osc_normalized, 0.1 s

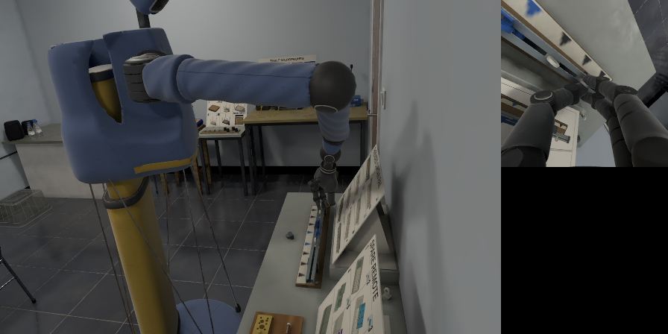R 647 -82 79, -4 34 -94, -31 89 33, 0, tips 0 -5 174, 15 6 177, -15 2 176. Base. Camera 287 -1400 798, 6 93 -37, 99 -10 -10

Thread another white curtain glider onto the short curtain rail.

[0.001, -0.004, 0.002, 0.000, 0.000, 0.000, 1.00, 0.000, 0.000, 0.000, 0.000, 0.000, 0.000, 0.000, 0.000, 0.000, 0.000, 0.000, 0.000]
